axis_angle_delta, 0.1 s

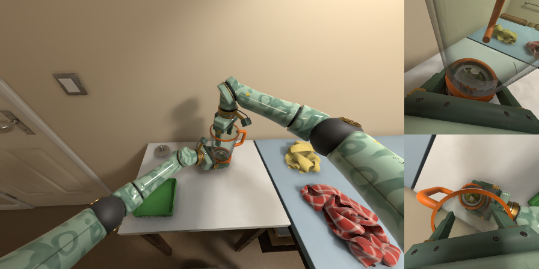R 553 -117 153, 1 -1 -100, -76 65 -1, 80. L 555 -116 22, 33 -85 -42, -93 -36 -1, 99. Base. Camera 139 -4 551, 74 -3 -67, -5 -100 0

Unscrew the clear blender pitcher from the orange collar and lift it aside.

right position: 0.0 0.1 -0.3; rotation: -0.01 0.00 1.00 23.0; gripper: 11.0
left position: 0.0 0.0 0.0; rotation: 0.54 0.60 -0.59 0.2; gripper: 8.9
base: 0.0 0.0 0.0
